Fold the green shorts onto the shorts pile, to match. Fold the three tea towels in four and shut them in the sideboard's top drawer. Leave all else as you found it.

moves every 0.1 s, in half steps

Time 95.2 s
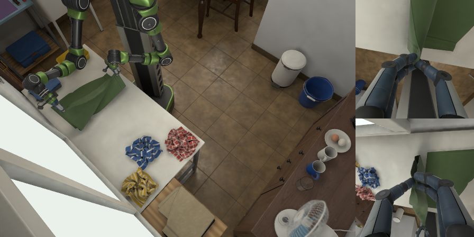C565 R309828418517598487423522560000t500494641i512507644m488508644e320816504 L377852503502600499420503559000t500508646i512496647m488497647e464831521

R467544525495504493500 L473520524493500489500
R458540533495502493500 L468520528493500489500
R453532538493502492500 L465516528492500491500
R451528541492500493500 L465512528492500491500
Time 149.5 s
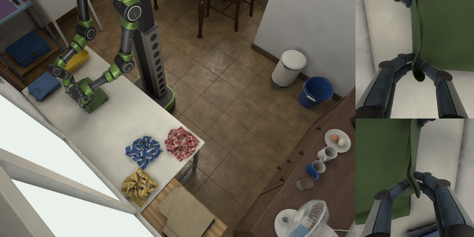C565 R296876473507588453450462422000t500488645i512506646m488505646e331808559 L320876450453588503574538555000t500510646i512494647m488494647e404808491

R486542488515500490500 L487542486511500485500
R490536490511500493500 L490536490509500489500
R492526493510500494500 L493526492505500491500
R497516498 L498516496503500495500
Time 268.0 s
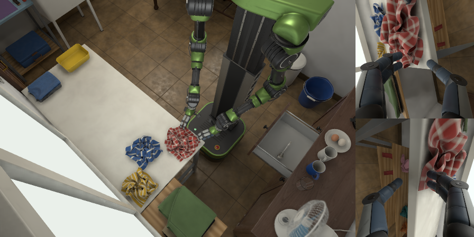C565 R496899419462557428473418449050t500466646i512533647m488533646e521797515 L526885390425561474558579520050t500534645i512467647m488467647e626794433

R502508501
R502508501
R500500500m500498500
R500498500
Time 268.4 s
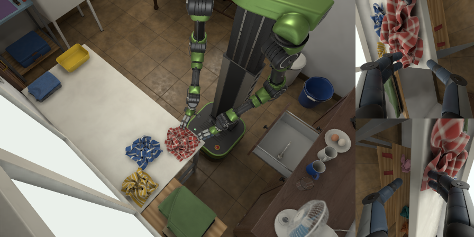C565 R497900419461557428473418450053t500466646i512535647m488536647e521797515 L526885390425561474558579520050t500534645i512467647m488467647e626794433

Ri500498500m500496500
Ri500499500m500496500
Rm500496500
Rm500496500
Rm500495500
hold
R500504500
R502504504
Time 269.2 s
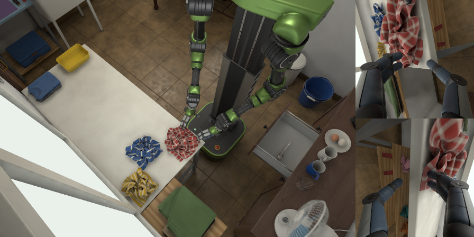C565 R496899419461557428473418449051t500466646i512534647m488534647e521797515 L526885390425561474558579520050t500534645i512467647m488467647e626794433

R504504505m500495500
R508504509m500494500
R511502513m500493499
R513502517
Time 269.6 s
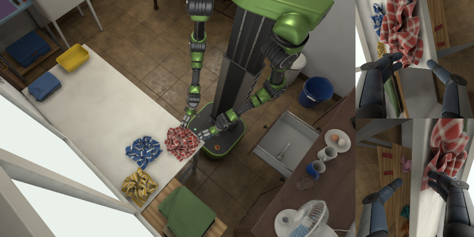C565 R497900420461557428473418450052t500466646i512534647m488536647e521797516 L526885390425561474558579520050t500534645i512467647m488467647e626794433

R515502518m500492499
R515502518i500498500m500492499
R513502514i500498499m500491498
R508502509
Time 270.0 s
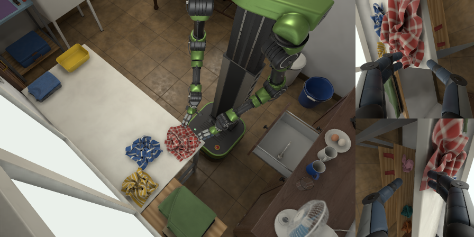C565 R500900422461557428473418450052t500466646i512534647m488535647e520796518 L526885390425561474558579520050t500534645i512467647m488467647e626794433

hold
Rm500491499
Rm500491499
hold
Ri500499500
R501500503
R501494503m500490499
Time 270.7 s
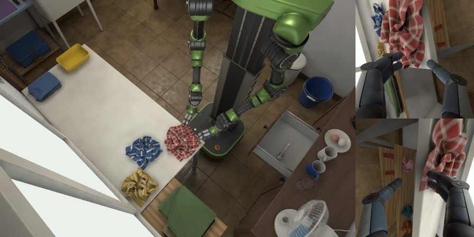C565 R500899423461557427473418450051t500466646i512533646m488534647e520796519 L526885390425561474558579520050t500534645i512467647m488467647e626794433

R501488503i500500501m500496500
R499484502t500507499i500495500m500495499
R498484499t500505500m500495500
R498484496t500505500i500495500
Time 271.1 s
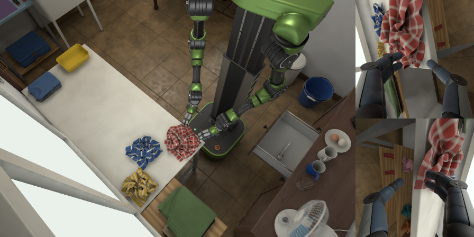C565 R500897423462558428473418449042t500470645i512530646m488529646e520796520 L526885390425561474558579520050t500534645i512467647m488467647e626794433

R498484496t500505499i500496499m500496499
R498484496t500501500i500500501m500499500
R499486497t500504500i500496500m500496500
R499486497t500504501
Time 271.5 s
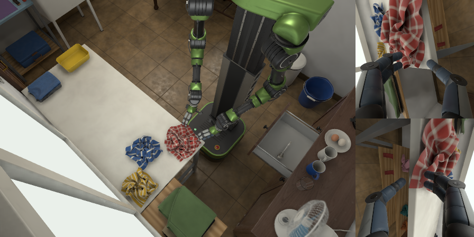C565 R499895422462558428473418449036t500473645i512527647m488526646e520795521 L526885390425561474558579520050t500534645i512467647m488467647e626794433

R500488500i500495500m500496501
R500490500t500505500i500495500m500496500
R502492501t500505500i500495500m500496500
R500492500t500505500i500495500m500495500
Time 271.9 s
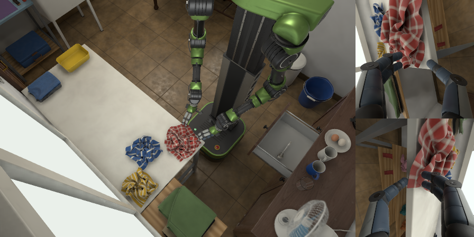C565 R499893422462558428473418449025t500479646i512521647m488521646e520795522 L526885390425561474558579520050t500534645i512467647m488467647e626794433

Rt500505500i500495500m500495500
R500496500i500495500m500495500
Rt500507498i500495499m500495499
Rt500501500i500499500m500499500
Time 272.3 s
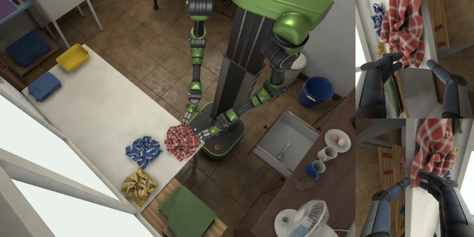C565 R499892422462558428473418449014t500484645i512516646m488515646e520795523 L526885390425561474558579520050t500534645i512467647m488467647e626794433

Rt500504500i500495500m500496500
Rt500503501
Rt500504500m500496500
Rt500505500i500495500m500495500
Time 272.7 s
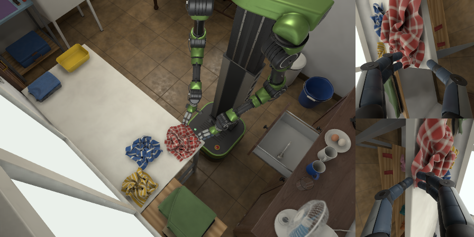C565 R499892422462557428473418449006t500489645i512511646m488512646e520795523 L526885390425561474558579520050t500534645i512467647m488467647e626794433

Rt500505500i500495500m500495500
Rt500505500i500495500m500495500
Rt500505500i500495500m500495500
Rt500505500i500495500m500495500
Rt500506500i500494500m500494500
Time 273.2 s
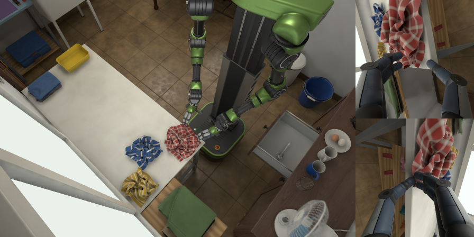C565 R499892422462557428473418449000t500493647i512507648m488507648e520795523 L526885390425561474558579520050t500534645i512467647m488467647e626794433

Rt500502499i500493499m500493499
Rt500512495i500490496m500491496
Rt500522488i500483491m500483491
Rt500531481i500477487m500477487
Ri500477487
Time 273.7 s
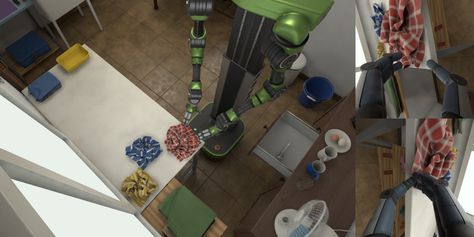C565 R499892422462557428473418449000t500496646i512504647m488504647e520795523 L526885390425561474558579520050t500534645i512467647m488467647e626794433

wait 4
L501500498500504500500t500499500i500501500m500501500
L502500497501510498500t500497500i500503500m500503500
L504502493500518496500t500495499i500504499m500504499
L505502491501524494500t500497500i500503500m500503500
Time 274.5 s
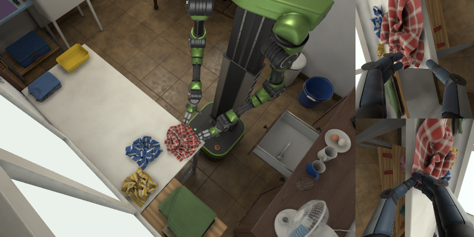C565 R499892422462557428473418449000t500496646i512504647m488503647e520795523 L526885390425562478560578518046t500532645i512469646m488469646e625795434

L504504489500528493500t500496499i500503499m500503499
L505504487500532493500t500490498i500508499m500508499
L504504486500534493500t500499500i500501500m500501500
L506504485500536493500t500493499i500506500m500506500
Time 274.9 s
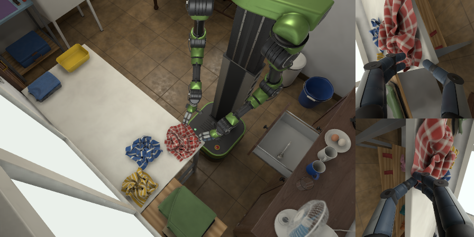C565 R499892422462557428473418449000t500496646i512504647m488503647e520795523 L527886388425565491565576506033t500525644i512474646m488474646e620795435

L506504485501536491500t500500502i500501501m500501501
L506504485501536491500t500496500i500503500m500503500
L505502487501532491500t500489497i500509498m500509498
L504502489500530493500t500499500i500501500m500501500
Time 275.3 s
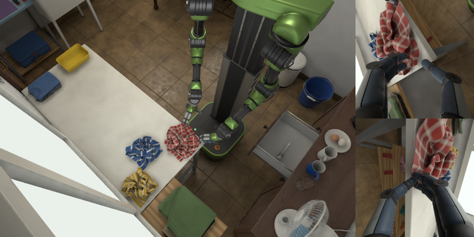C565 R499892422462558428473418449000t500496646i512504647m488503647e520795523 L528887386428569507568573493026t500521644i512478646m488478646e615797434

L503502490500524496500t500496499i500504499m500504499
L502502492500518496500t500505502i500499501m500499501
L502500497499512497500
Li500499501m500499501
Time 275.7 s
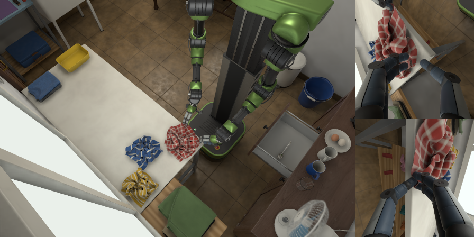C565 R499892422462558428473418449000t500496646i512504647m488503647e520795523 L529887385431570515569571485024t500521645i512479646m488480646e612797432

L502500501
hold
hold
L499502497
L497502494
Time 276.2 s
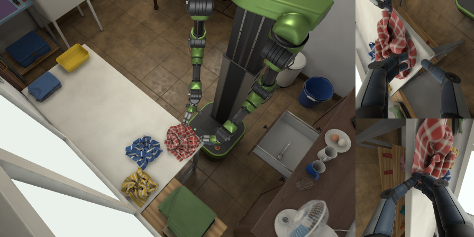C565 R499892422462558428473418449000t500496646i512504647m488503647e520795523 L529887385431571516569571484026t500522645i512479646m488479646e611797432

L494504487t500497499i500502499m500503499
L491504483t500498500i500502500m500502500
L489504482t500496499i500503499m500503499
L490506485t500499501i500502501m500501501
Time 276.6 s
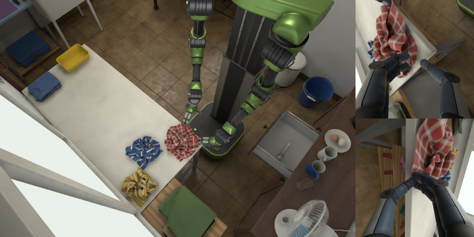C565 R499892422462558428473418449000t500496646i512504647m488503647e520795523 L527888382431571516569571484021t500519645i512481646m488481646e609798430

L490506490t500497500i500502500m500502500
L488504493t500500501i500501501m500501501
L483502502t500497499i500502499m500503499
L480502507t500501500i500501500m500500501
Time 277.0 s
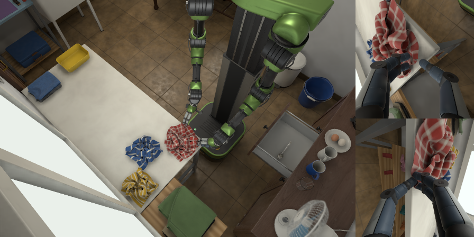C565 R499892422462558428473418449000t500496646i512504647m488503647e520795523 L525889381431571516569571484017t500517645i512483646m488483646e607798428

L477500512m500499500
L479500513i500499501m500499501
L482500515
L485500514
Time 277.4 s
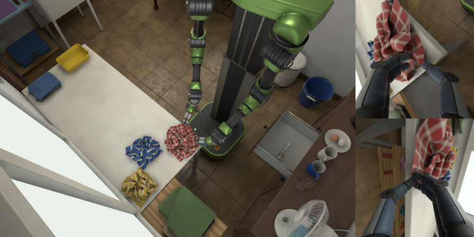C565 R499892422462558428473418449000t500496646i512504647m488503647e520795523 L521889383431571516569571484020t500519645i512482647m488482647e606798427

L490500513
L494498510
hold
hold
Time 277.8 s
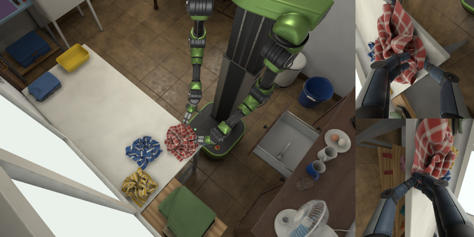C565 R499892422462558428473418449000t500496646i512504647m488503647e520795523 L520889384431571516569571484020t500519645i512482647m488482647e607798426

L499500502
hold
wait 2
L505496503
L507494504t500497501i500503500m500503500
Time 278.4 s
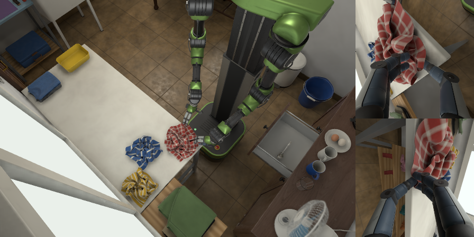C565 R499892422462558428473418449000t500496646i512504647m488503647e520795523 L520889385431571516569571484020t500519645i512482647m488482647e607798426

L510492506t500495498i500506498m500506498
L510490503t500487495i500511496m500512496
L510490503t500479490i500518493m500518493
L508492502t500479489i500517492m500518492
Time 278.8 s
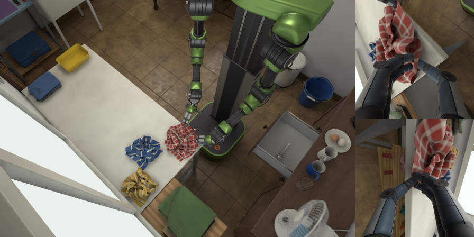C565 R499892422462558428473418449000t500496646i512504647m488503647e520795523 L521888385431571516569571484000t500506641i512492643m488493644e608798428

Lt500485492i500513494m500514494
Lt500487493i500512495
hold
hold
Lt500486493i500512495m500513494
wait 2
R499486502 L504488500502496501500
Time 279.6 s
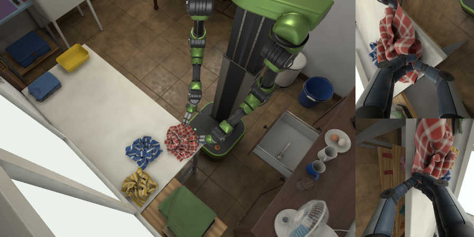C565 R499892422462558428473418449000t500496646i512504647m488503647e520795523 L522887385431571516569571484000t500504640i512495643m488495644e609798428

R495472501 L508474498501492503500i500513494
R490450501497498501500 L514454492501486503500
R486434501 L516440488501484505500t500485492
R480420502 L521426484500480507500
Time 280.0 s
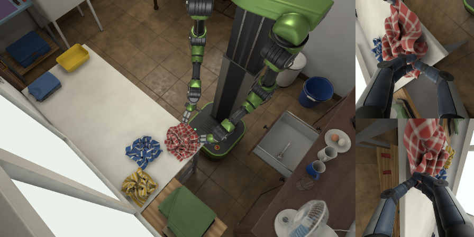C565 R498886422462557427474418450000t500496646i512504647m488503647e522794526 L523881384429570512569572489000t500504641i512495644m488495644e612797431

R476410502497498501500 L522418482499478509500
R473406503 L523414481501476510500m500514494
R469404501497496501500 L521414480502476508500
R467406502496496502500 L517414478501476510500
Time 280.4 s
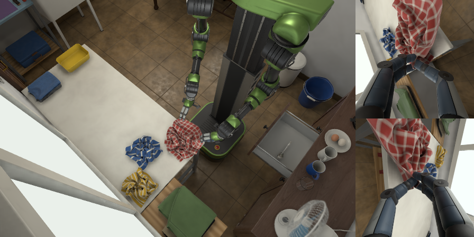C565 R494870422463556426474417450000t500496646i512504647m488503647e527791532 L527867381425566503566575498000t500504641i512495644m488496644e617796438

R464406502 L517414475499476509500m500514493
R463408504495498504500 L518416473498478511500
R459408504494498503500 L517416471498480511500
R455410506494496503500 L516418468498482511500
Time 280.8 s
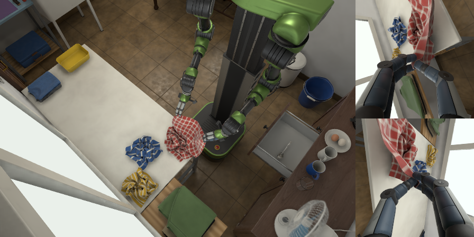C565 R487855423464554424476416451000t500496646i512504647m488503647e534789534 L530853376422562492562579506000t500505641i512495644m488496644e619794443

R452410507494496503500 L514418464498482511500
R449412508494496503500 L511418460497482512500
R448414507494498503500 L509418461497480512500
R450414503494498503500 L506418462497480512500
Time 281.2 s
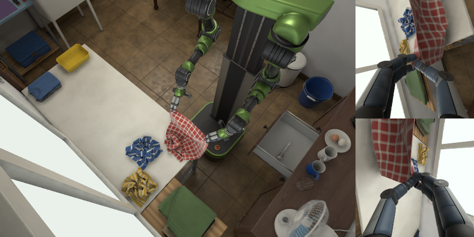C565 R479840424465551421479414454000t500496646i512504647m488503647e542789531 L532839369419557483555582511000t500505641i512495644m488496644e618793446

R451412502493498505500 L503418463498480511500
R452412500493498505500 L499418462497482512500i500514493
R453412498493498505500t500526483 L496416463496482511500t500484491
R451414497490500506500 L495416460494484515500
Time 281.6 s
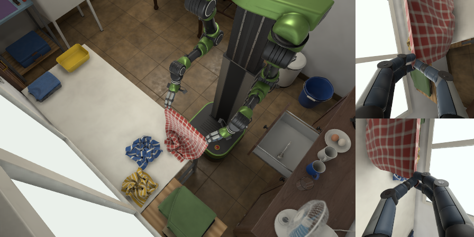C565 R472825422466547418481412457000t500497646i512505648m488503647e544791525 L530825364418551475548586516000t500504641i512494645m488496644e617794445

R449414496489502507500 L496414459493484517500i500516492m500514493
R447414495486502508500 L496414454490484517500t500484491
R448412491485502510500 L495412456490486517500i500518491m500515492
R456412480483500509500 L483414465492488518500m500513493
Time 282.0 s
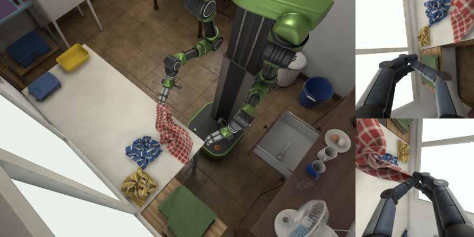C565 R464811421464539415484408464000t500497645i512504647m488503647e543793518 L529811357416541466538591516000t500500639i512498644m488498644e614795444

R459416474484500507500 L479416467492490518500t500509506i500498503m500497503
R472440481488502505500 L483440477495492513500t500507506i500498503m500498503
Lt500505505
Lt500504502i500501500
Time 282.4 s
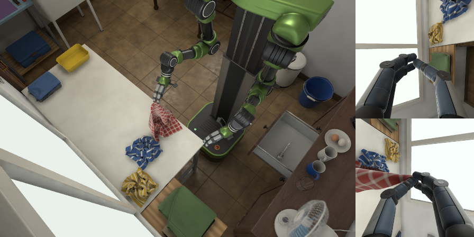C565 R458800417463532413487405471000t500497645i512504647m488503647e539795513 L526800352415534460530594514000t500506644i512495647m488495647e612796440

L502496501499500502500t500493497i500508497m500508497
Lt500489494i500511495m500511495
Lt500482490i500516492m500515492
Lt500489494i500510495m500509495
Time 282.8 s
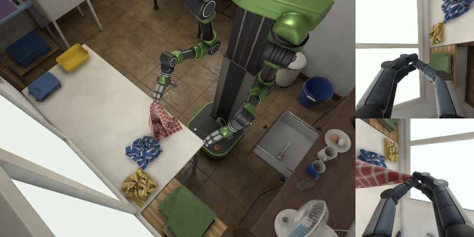C565 R458799417462531413487405471000t500497645i512504647m488503647e539795513 L526799352414533460530594514000t500503643i512499646m488498646e612796440

Lt500496499i500504498m500504498
Lt500502501i500499500m500500501
Lt500502501m500499500
hold
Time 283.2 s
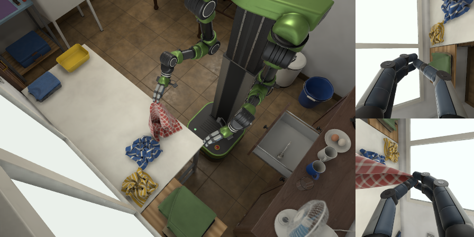C565 R458799417462532413487405471000t500497645i512504647m488503647e539795513 L526799352414533460530594514000t500505644i512497646m488497646e612796440

Lm500501499
hold
hold
hold
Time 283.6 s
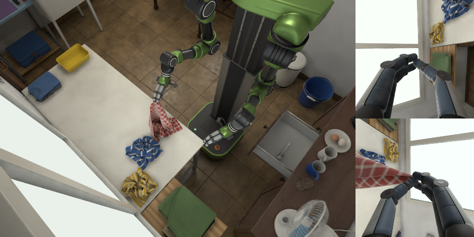C565 R458799417462532413487405471000t500497645i512504647m488503647e539795513 L526799352414533460530594514000t500505644i512497646m488497646e612796440

hold
hold
hold
hold
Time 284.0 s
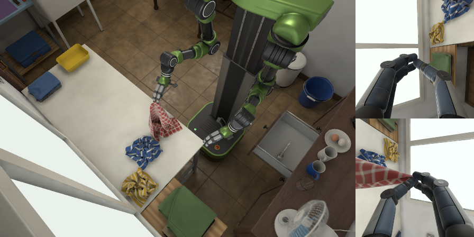C565 R458799417462532413487405471000t500497645i512504647m488503647e539795513 L526799352414533460530594514000t500505644i512497646m488497646e612796440

hold
hold
hold
hold
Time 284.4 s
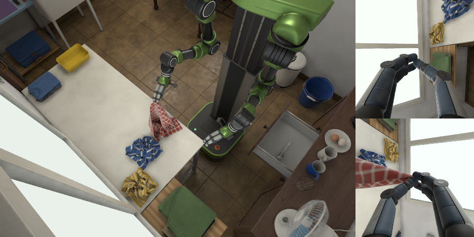C565 R458799417462532413487405471000t500497645i512504647m488503647e539795513 L526799352414533460530594514000t500505644i512497646m488497646e612796440

hold
hold
hold
hold
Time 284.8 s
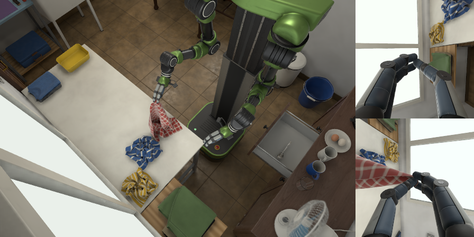C565 R458799417462532413487405471000t500497645i512504647m488503647e539795513 L526799352414533460530594514000t500505644i512497646m488497646e612796440

hold
Li500502500
hold
hold
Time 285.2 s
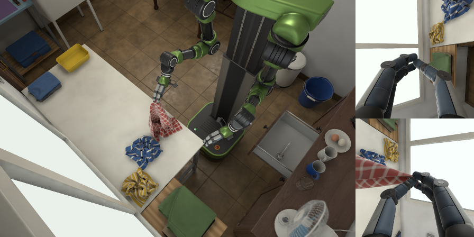C565 R458799417462532413487405471000t500497645i512504647m488503647e539795513 L526799352414533460530594514000t500505644i512497646m488497646e612796440

hold
Lt500499500i500501499
hold
hold
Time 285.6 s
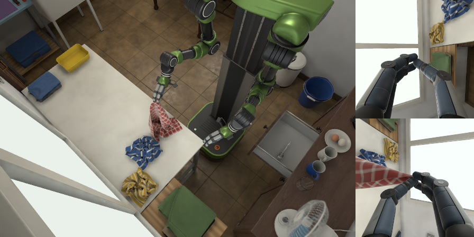C565 R458799417462532413487405471000t500497645i512504647m488503647e539795513 L526799352414533460530594514000t500505644i512497646m488497646e612796440

hold
hold
hold
B500497500
B500491500
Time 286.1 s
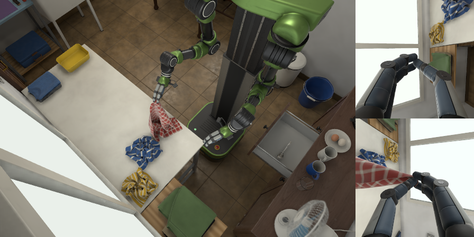C565 R458799417462532413487405471000t500497645i512504647m488503647e538795513 L526800353414533460530594514000t500505644i512497646m488497646e612796440

B499484500
B499478500
B499472500
B499465500
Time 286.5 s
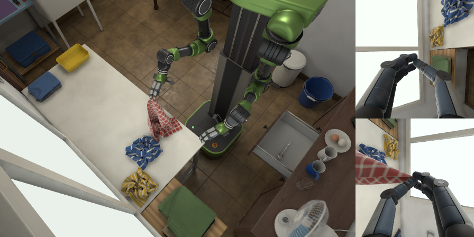C565 R452799423462532413487405471000t500497645i512504647m488503647e532795519 L520800359414533460530594514000t500505644i512497646m488497646e605796447

B498459500
B498454500
B498450500
B498445500
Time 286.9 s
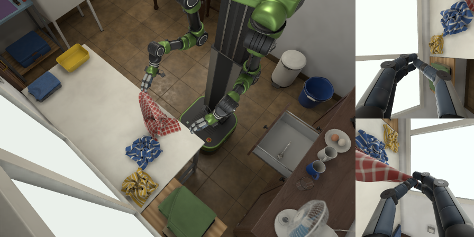C565 R438799437462532413487405471000t500497645i512504647m488503647e518795533 L506800373414533460530594514000t500505644i512497646m488497646e592796460

B498441500
B498438500
B497436500
B497434500
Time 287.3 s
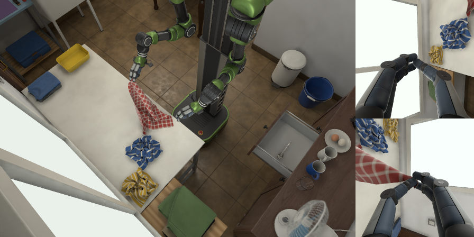C565 R419799456462532413487405471000t500497645i512504647m488503647e500795552 L487800391414533460530594514000t500505644i512497646m488497646e573796479

B497432500
B498431500
B498432500
B497433500
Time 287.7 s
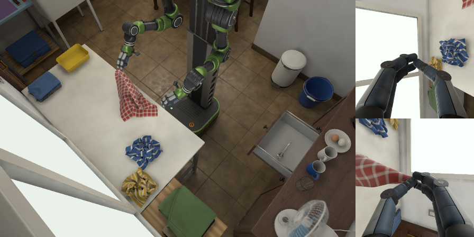C565 R398799477462531413487405471000t500497645i512504647m488503647e479795573 L466799413414533460530594514000t500505644i512497646m488497646e552796500

B497433500
B497435500
B498438500
B498442500
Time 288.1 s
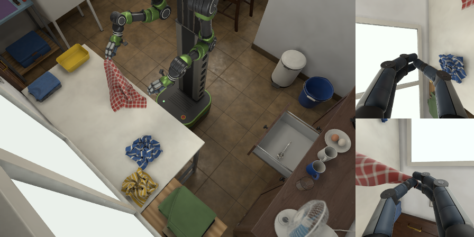C565 R378800498463531413487405471000t500497645i512504647m488503647e459795593 L446799433414533460530594514000t500505644i512497646m488497646e532796520

B498445500
B498450500
B498454500
B498460499
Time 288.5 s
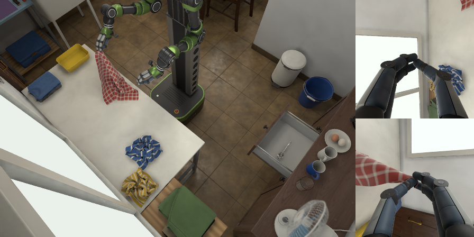C565 R362800513463531413487405471000t500497645i512504647m488503647e443795609 L430799449414533460530594514000t500505644i512497646m488497646e516796536

B499465500
B499472500
B499478500
B499485500
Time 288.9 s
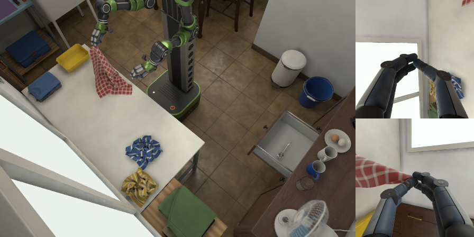C565 R353800523462531413487405471000t500497645i512504647m488503647e434795618 L421799458414533460530594514000t500505644i512497646m488497646e507796545

B500491500
hold
hold
hold
